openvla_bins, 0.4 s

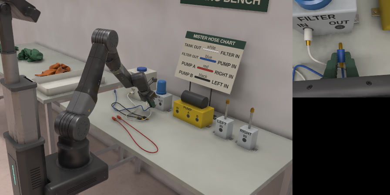R 38 47 1862, 34 68 65, 69 29 -66, 14. Base. Camera 774, 3 -93 -36

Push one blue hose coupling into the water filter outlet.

140 126 138 128 128 129 1 128 128 128
